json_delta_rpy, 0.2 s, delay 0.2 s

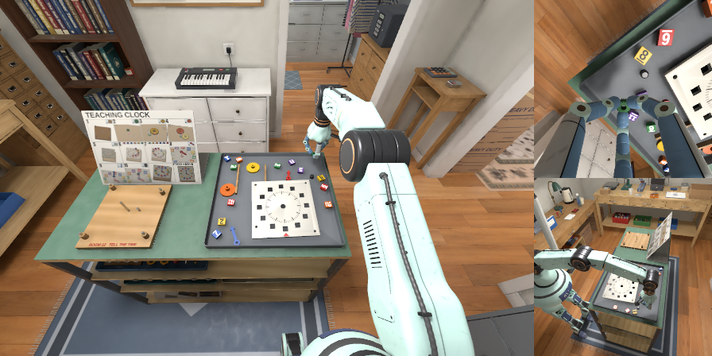R 687 10 103, 1 0 -100, -44 90 -1, 14, tips 0 -13 146, 13 7 146, -15 8 147. Base. Head 0 50. Camera 47 209 702, 64 0 -77, 0 -100 0

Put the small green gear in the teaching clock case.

{"arm": {"position": {"x": -27.3, "y": 48.2, "z": 4.9}, "grip": 0.00}}
